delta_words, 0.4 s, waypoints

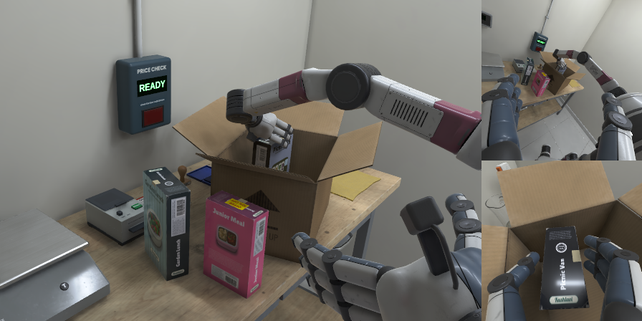R 129 458 1269, 47 55 69, 82 0 -57, 72, tips 0 -46 145, 23 44 147, 0 44 147, -23 44 147. L 149 221 352, -11 11 99, 91 -40 14, 126, tips 0 76 145, 23 -74 147, 0 -74 147, -23 -74 147. Camera 708, 3 40 92, 100 -7 0

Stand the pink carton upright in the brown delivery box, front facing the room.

R left 17 up 68 near 64 ccw 6 tipright 1 open 14t500493500i500507500m500507500r500507500 L right 0
